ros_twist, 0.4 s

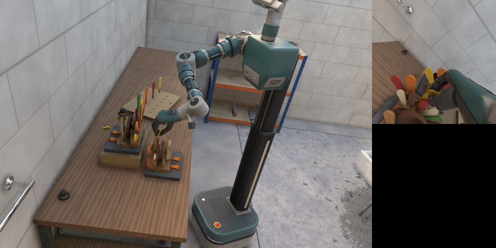R 586 101 220, 20 -23 -95, 91 -31 27, 1, tips 16 39 124, 24 55 126, 6 54 125, -10 43 56, -22 42 51. Base. Camera 947 1086 960, -37 -75 -54, -92 37 13

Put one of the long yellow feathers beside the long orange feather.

twist: {linear: {x: 0.037, y: -0.004, z: -0.001}, angular: {x: -0.07, y: 0.34, z: -0.13}}
gripper: {position: 0.001}
thumb: {thumb_x: 0.000, thumb_y: 0.000, thumb_z: 0.000}
index: {index_x: 0.000, index_y: 0.000, index_z: 0.000}
middle: {middle_x: 0.000, middle_y: 0.000, middle_z: 0.000}
ring: {ring_x: 0.000, ring_y: 0.000, ring_z: 0.000}
little: {little_x: 0.000, little_y: 0.000, little_z: 0.000}
cmd_vel: {linear: {x: 0.000, y: 0.000}, angular: {z: 0.000}}
